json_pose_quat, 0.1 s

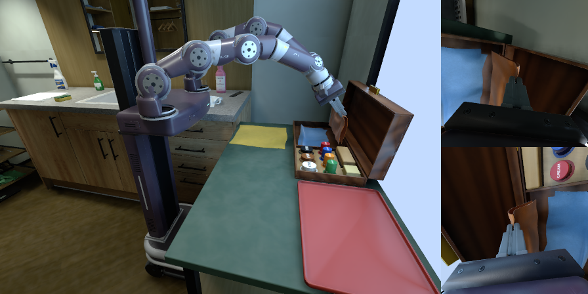R 701 82 159, 62 -1 -79, -79 2 -62, 2. L 709 255 157, 61 -2 -79, 79 -2 61, 2. Base. Camera 453 -807 431, -25 86 -45, 97 26 -4
{"right": {"position": [0.701, 0.082, 0.159], "rotation": [0.229, -0.659, 0.678, -0.232], "gripper": 0.002}, "left": {"position": [0.709, 0.255, 0.157], "rotation": [0.231, 0.678, 0.661, 0.223], "gripper": 0.002}, "base": [0.000, 0.000, 0.000]}

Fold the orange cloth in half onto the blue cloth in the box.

{"right": {"position": [0.701, 0.081, 0.159], "gripper": 0.000}, "left": {"gripper": 0.000}}
